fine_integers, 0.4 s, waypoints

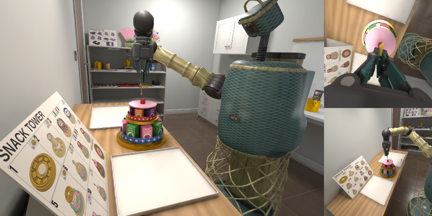R 607 -234 298, 0 -1 -100, -96 30 0, 6. Camera 1007 441 400, -58 -76 -29, -80 60 5
60653,-23426,29846,18599,-25225,103,553

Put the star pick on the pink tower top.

60354,-23283,29324,18532,-25372,12,667
